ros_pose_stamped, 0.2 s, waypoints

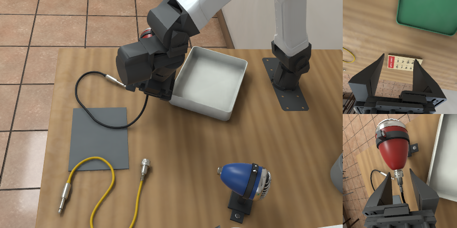R 414 -297 68, 17 -52 -84, -95 13 -27, 48. L 398 293 112, -2 -2 -100, -1 100 -2, 75. Camera 493 394 663, -14 -66 -74, -99 11 9
right_pose: {position: {x: 0.4140, y: -0.2970, z: 0.0675}, orientation: {x: 0.604, y: -0.745, z: 0.264, w: 0.101}}
right_gripper: {position: 0.0481}
left_pose: {position: {x: 0.3976, y: 0.2935, z: 0.1124}, orientation: {x: 0.007, y: -1.000, z: 0.012, w: 0.009}}
left_gripper: {position: 0.0750}

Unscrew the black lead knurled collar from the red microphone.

right_pose: {position: {x: 0.4171, y: -0.2946, z: 0.0739}, orientation: {x: 0.545, y: -0.741, z: 0.391, w: -0.034}}
left_pose: {position: {x: 0.3975, y: 0.2934, z: 0.1123}, orientation: {x: 0.007, y: -1.000, z: 0.012, w: 0.009}}
